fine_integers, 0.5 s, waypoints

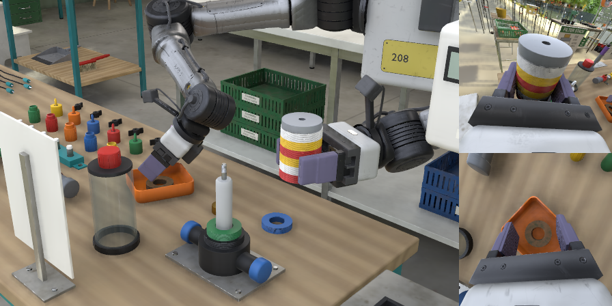R 474 -431 58, 16 -64 -75, -97 -25 1, 66. L 664 -51 230, 78 -62 0, -62 -78 0, 56. Base. Camera 1366 242 582, -79 -45 -41, -49 87 0
47402,-43141,5783,20527,-15815,7678,6587,66394,-5059,22959,18335,-6361,18346,5562,0,0,0

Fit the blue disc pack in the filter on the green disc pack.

47696,-31483,7783,22975,-11850,9995,7159,66490,-5146,22990,18332,-6359,18349,5200,-2,3,-1
